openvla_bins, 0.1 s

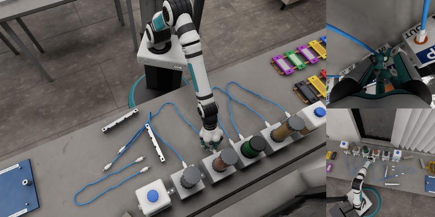R 243 196 1069, 22 78 59, 38 48 -79, 24, tips 0 25 106, 9 -3 143, -15 -19 78, 4 -9 124, -10 -4 143. Base. Camera 1097, 0 -43 -90

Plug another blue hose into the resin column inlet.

128 127 129 128 128 128 49 128 128 128 128 127 128 128 128 128 128 128 128 128 127 128 128 128 128
